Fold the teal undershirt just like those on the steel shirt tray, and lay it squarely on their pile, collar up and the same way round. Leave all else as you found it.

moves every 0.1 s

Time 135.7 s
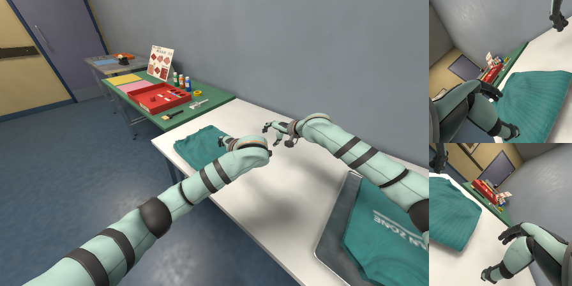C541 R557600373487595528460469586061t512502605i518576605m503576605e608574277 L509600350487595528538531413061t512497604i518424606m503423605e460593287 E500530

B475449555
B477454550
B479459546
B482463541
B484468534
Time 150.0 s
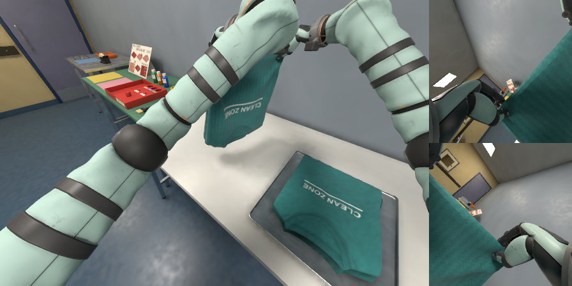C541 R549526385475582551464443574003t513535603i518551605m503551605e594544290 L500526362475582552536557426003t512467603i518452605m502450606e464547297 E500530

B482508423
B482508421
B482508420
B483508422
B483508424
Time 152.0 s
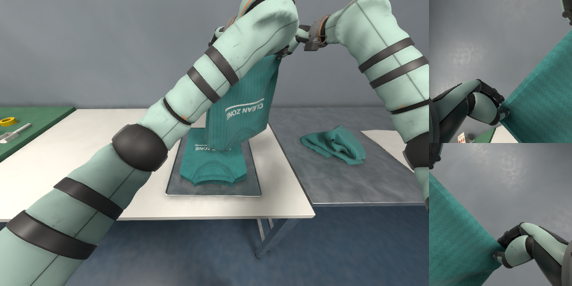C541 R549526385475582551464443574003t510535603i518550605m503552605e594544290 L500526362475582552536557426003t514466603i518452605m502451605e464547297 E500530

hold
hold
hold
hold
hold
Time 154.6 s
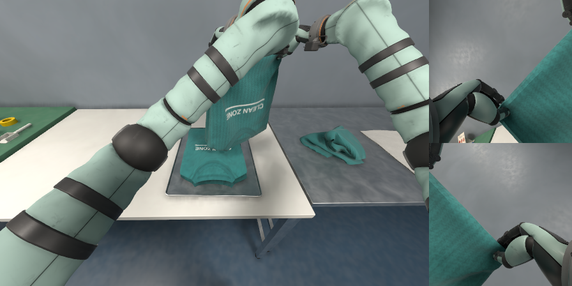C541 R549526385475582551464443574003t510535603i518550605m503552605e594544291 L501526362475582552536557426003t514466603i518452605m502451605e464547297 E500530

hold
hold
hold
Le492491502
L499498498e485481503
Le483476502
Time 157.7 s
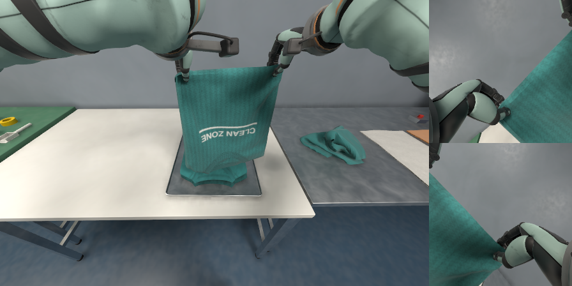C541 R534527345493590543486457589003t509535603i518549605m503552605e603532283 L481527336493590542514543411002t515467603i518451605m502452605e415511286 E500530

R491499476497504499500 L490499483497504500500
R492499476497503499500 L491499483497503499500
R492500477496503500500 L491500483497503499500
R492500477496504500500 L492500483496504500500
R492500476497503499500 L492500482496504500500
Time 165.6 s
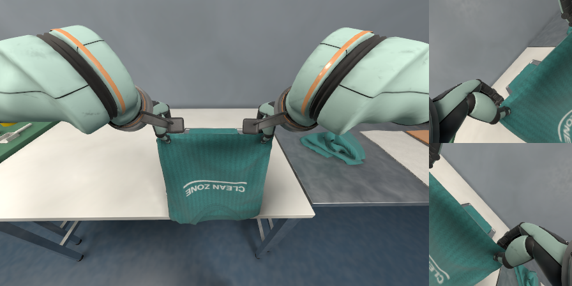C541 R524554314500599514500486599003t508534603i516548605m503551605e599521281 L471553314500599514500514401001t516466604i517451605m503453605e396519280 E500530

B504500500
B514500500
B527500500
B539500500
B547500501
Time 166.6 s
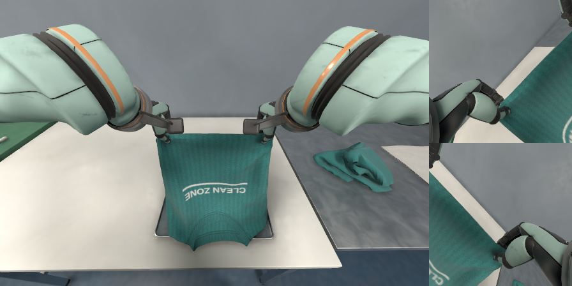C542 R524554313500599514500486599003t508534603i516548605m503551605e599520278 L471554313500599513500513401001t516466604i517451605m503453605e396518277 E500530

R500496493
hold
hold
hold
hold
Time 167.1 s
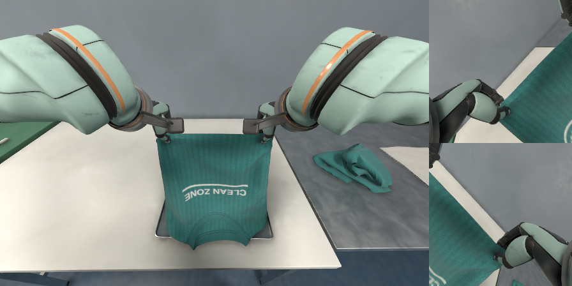C541 R524554314500599514500486599003t508534603i516548605m503551605e599521282 L471553314500599514500514401001t516466604i517451605m503453605e396519280 E500530

hold
hold
hold
hold
hold
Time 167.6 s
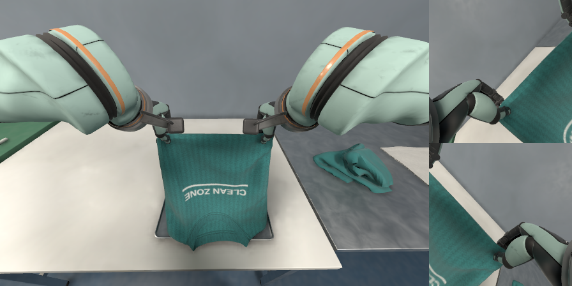C541 R524554314500599514500486599003t508534603i516548605m503551605e599521281 L471553314500599514500514401001t516466604i517451605m503453605e396519280 E500530

hold
hold
hold
hold
hold
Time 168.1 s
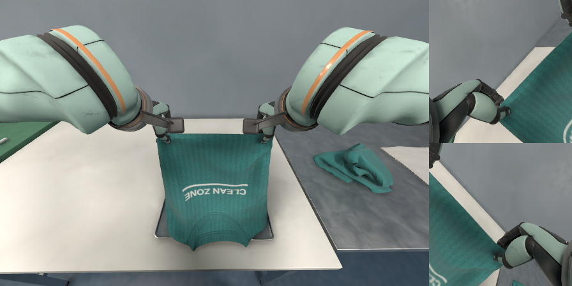C541 R524554314500599514500486599003t508534603i516548605m503551605e599521281 L471553314500599514500514401001t516466604i517451605m503453605e396519280 E500530

hold
L500499500
R500500503 L500500503
R500501506499500500500 L500501506499500500500
R500503510 L500503510
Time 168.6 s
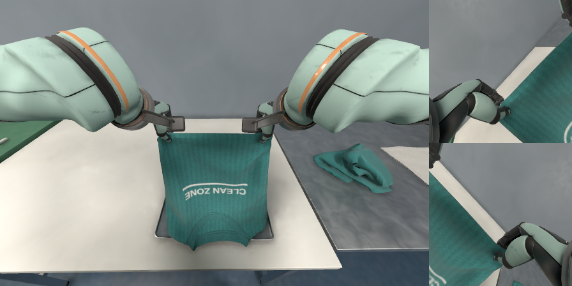C541 R524554316500599513500487599003t508534603i516548605m503551605e599522282 L471554316500599513500513401001t516466604i517451605m503453605e396520280 E500530

R500505513499500500500 L500505513499500500500
R500507515 L499507515499500500500
R500508517499500500500 L499508517499500500500
R500509518499500500500 L500510517499500500500
R500510517499500500500 L500511517499500500500
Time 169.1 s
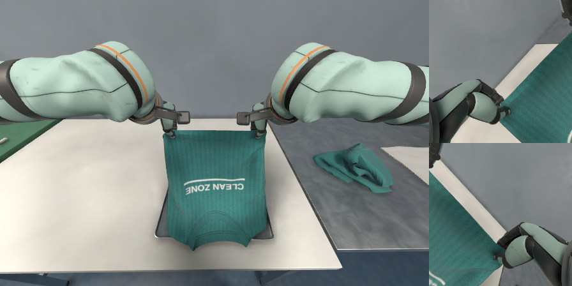C541 R524559325500599511500489599003t508534603i516548605m503551605e598528285 L471559325500599510500510401001t516466604i517451605m503453605e397526284 E500530

R500511516499500500500 L500511517499500500500
R500511516499500500500 L500511516499500500500
R500512516499500500500 L500511515499500500500
R500512516499500500500 L500512516499500500500
R500512515498500500500 L499513515499500500500
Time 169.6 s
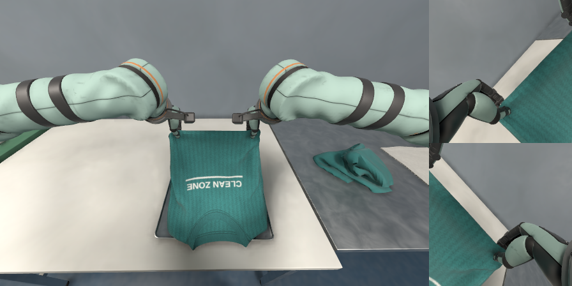C541 R524566335500600508500492600003t508534603i516548605m503551605e596535289 L471567335500600507500507400001t516466604i517451605m503453605e399533287 E500530

R500514514 L500513514499500500500
R500514514499500500500 L500514514499500500500
R501514513 L500515514498500500500
R500515513499500500500 L500514513
R500515513498500500500e494518506 L500514513499500500500
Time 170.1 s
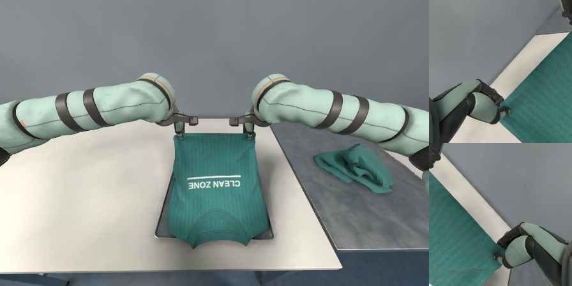C541 R524575343500600504500496600003t508534603i516548605m503551605e594542291 L471575343500600504500504400001t516466604i517451605m503453605e401539290 E500530

R500515513 L500515513499500500500
R500514513499500501500 L500516513499500499500
R500514513499500500500 L500514513499500500500
R500515513498500500500 L499514513498500500500
R500515513 L500514513
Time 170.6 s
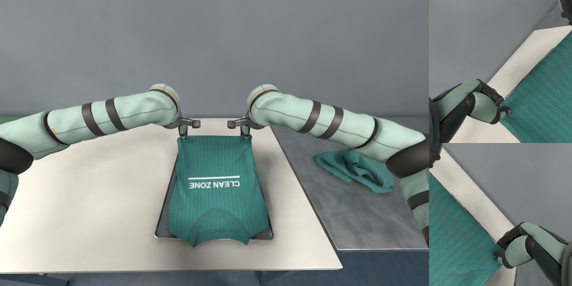C541 R524585351500600500500500600003t508534603i516548605m503551605e591550293 L471584351500600500500500400001t516466604i516451605m503453604e404546293 E500530

R500514513499500500500 L500515513499500500500
R501514513498500500500 L500515513498500500500
R500514513498500500500 L500514513498500500500
R500515513498500500500 L500515513498500500500
R500515513 L499515513
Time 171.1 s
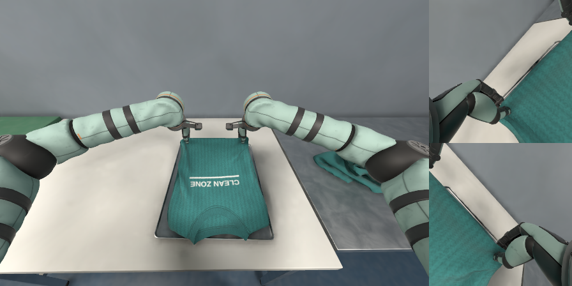C541 R524594359500600495500505600003t509534603i516548605m503551605e586556295 L471594359500600495500495400001t516466604i516451605m503453604e409552295 E500530

R500514514499501500500 L500514513499500500500
R500514513498501500500 L500514513498500500500
R500515513498500500500 L500515513498500499500
R500515513499500500500 L500515513499500499500
R500513511499500500500 L500513512499500500500
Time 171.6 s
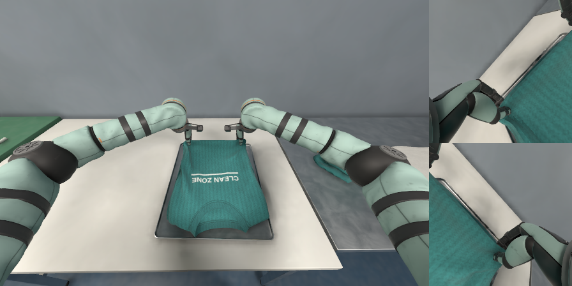C541 R524603367500600491501509600003t508534603i516548605m503551605e580561297 L471603367500600491499491400001t516466604i516451605m503453604e414557297 E500530

R500511509499500500500 L500511510499500500500
R500508507499500500500 L500508507499500500500
R500505505 L500505504
L500501501
R500499499
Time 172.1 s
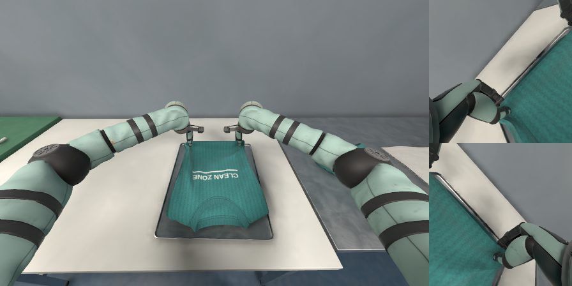C541 R524608371500599489500511599003t508534603i516548605m503551605e576563298 L471608371500599489499489401001t517466604i516451605m503453604e418560298 E500530

L500498499
hold
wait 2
R500499500 L500499500
R500501502499500500500 L500501502499500500500
R500502503 L500502504
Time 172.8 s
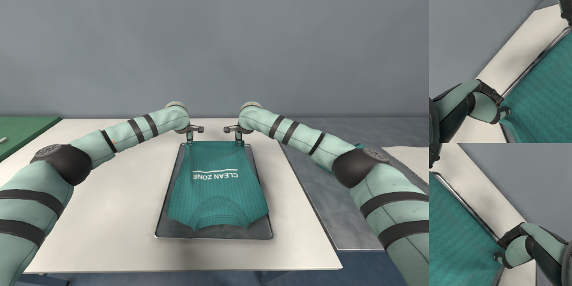C541 R524609372500599489500511599003t508534603i516548605m503551605e575563298 L471609372500599489499489401001t517466604i516451605m503453604e419560299 E500530

R500503504499501500500 L500503505499500500500
R500504505498501500500 L499504507499501500500
R500505506 L499505508498501500500
R501505507499501500500 L500505508
R500505506498501500500 L501505508499501500500
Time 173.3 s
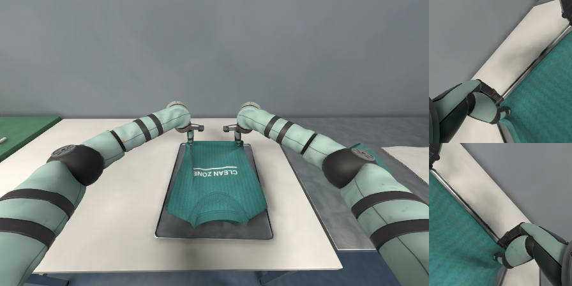C541 R524612376500599486502514599003t508534603i516548605m503551605e570564299 L471612377500599485498485401001t517466604i516451605m503453604e425562300 E500530

R500505506498501500500 L500505508498501501500
R500505507498501500500 L500505508498501500500
R500505507 L500505508499501500500
R500505506499501500500 L499505508499500501500
R501505506499501500500 L500504507499500500500
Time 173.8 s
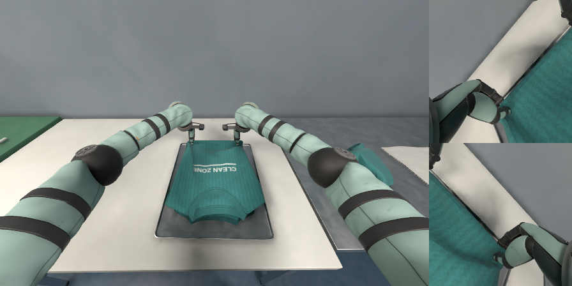C541 R524615380499598482503518598003t508534603i516548605m503552605e562565301 L471615382499598481497481402002t517466604i516451605m503453605e436563301 E500530

R500506506499500500500t508528485 L500505506499501500500
R500506505499500499500 L500505506
R501505504i500479490 L499505504499500501500e540495497
R500504503500500500500m501488494 L499505502e532496496
Le511500498
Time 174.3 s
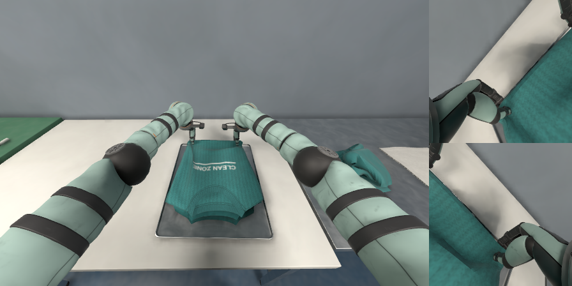C541 R524617384499598479504521598004t508534603i517549605m503552606e553564302 L471617386499598479496479402002t517466604i516451606m503452605e452561302 E500530

hold
Rm500487494
hold
Le497503501
R501500501502500500500t507521491i499483493m501489495 L500501502502500500500t499479490i500517493m501507497
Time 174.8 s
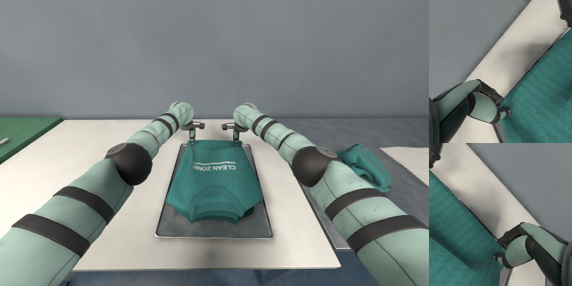C541 R524617384499598479504521598004t508534603i518549606m503553606e553564302 L471617386499598479496479402002t517466604i516451606m503452605e452561302 E500530

R501497500504500500500t505506498i500494497m501495497 L499498500504499500500t497494498i501507498m500502499
R500497500505500500500t504494501i500502500m500499499 L499498499506499500500t496506501i501498500m500496500
R500497500507500500500t504494501m500498499 L499498498507500499500i501499500m500498500
R500496498507500500500t504491501i500505500m500503499 L499496498507500499500t496508500i501494499m500494499
R500494497507500500500t504494500i500503499m500501499 L499495497507500499500t496504499i501498499m500498499
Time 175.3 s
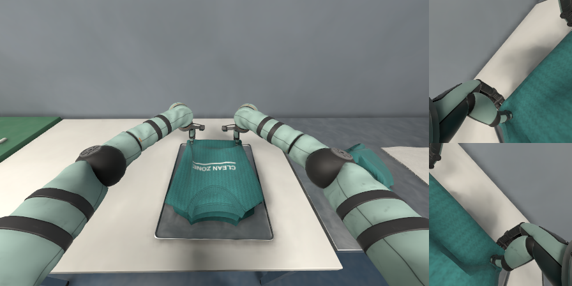C541 R524615383500599489504511599013t512526604i518552606m504553605e563565300 L471615385499599489497489401013t514474605i518448606m503448605e435563300 E500530

R500493498506500500500t503491500i500506499m500506499 L499494497506500499500t496508499i500493499m500493499
R500493499505499500500t502495500i500502500m500503500 L499493498505500500500t498505499i500497500m500497500
R500492500505499501500t499495500i500505500m500505500 L500491499505500500500t499507500i500494501m500495501
R501489500505500500500t498498500 L501489499505500499500t501503501
R501486499504500500500t498497500i500505500m500505500 L500485499504500499500t502504501i500495500m500495500
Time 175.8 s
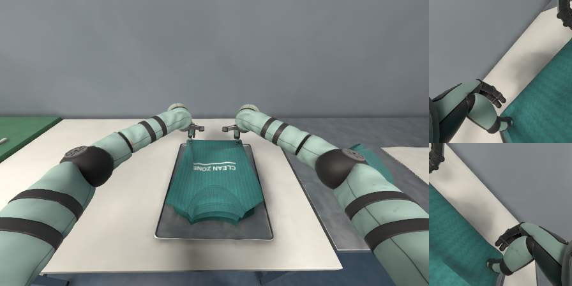C541 R524612384500600500503500600028t514518604i518559605m504559605e568565300 L471612386500600500497500400029t511482604i518440606m503441605e428563300 E500530

R500483497504500500500t499498500 L499482498504500500500t502501501i500498500m500497500
R500481494504500500500t500496500i500505500m500505500 L500481495504500500500t501503500i500496500m500495500
R500480491t500498500i500503500m500503500 L500481491t500501500i500498500m500498500
R500481488501500500500t500495500i500505500m500505500e509490500 L500481487501500500500t500505500i500495500m500495500
R500484485 L500483484e488491498
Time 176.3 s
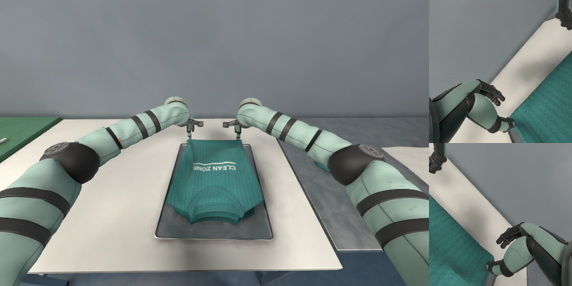C541 R524602381500600506503494600038t513514604i518565605m504565605e574560299 L471602383500600505497505400038t513486605i518435606m503435605e422559299 E500530

R500490489 L500490489
hold
hold
L500499499
hold
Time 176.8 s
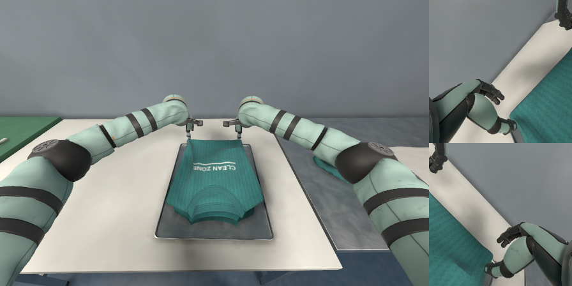C541 R524600379500600505503495600044t513511604i518567605m504568605e576559299 L471600381500600505497505400043t513489605i518433606m503433605e420557299 E500530

hold
R504498496501497500500 L496498495501503500500
R508498493501494500500t500499500i500501500 L492498492501506499500t500501500i500499500m500499500
R512498490502491501500 L489498489502509499500
R514498488502488501500t500499500m500501500 L486499487502511499500
